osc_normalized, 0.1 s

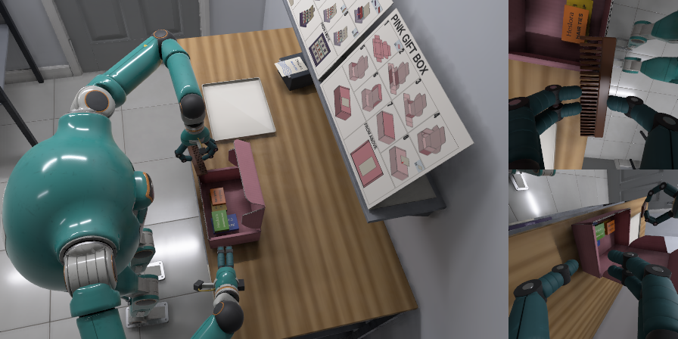R 357 -215 964, 11 77 -62, 10 61 78, 39, tips 0 -29 145, 12 27 147, -12 28 146. L 333 150 938, -1 -13 -99, -99 -12 3, 29, tips 0 25 129, 12 -22 130, -12 -22 131. Base. Camera 282 -591 2120, 16 49 -86, 97 -22 7

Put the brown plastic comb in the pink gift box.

[0.000, 0.000, 0.000, 0.000, 0.000, 0.000, 0.38, 0.000, 0.000, 0.000, 0.000, 0.000, 0.000, 0.000, 0.000, 0.000, 0.013, -0.134, -0.012, 0.020, -0.027, -0.036, 0.77, 0.000, 0.000, 0.000, 0.000, 0.000, 0.000, 0.000, 0.000, 0.000, 0.000, 0.000, 0.000]
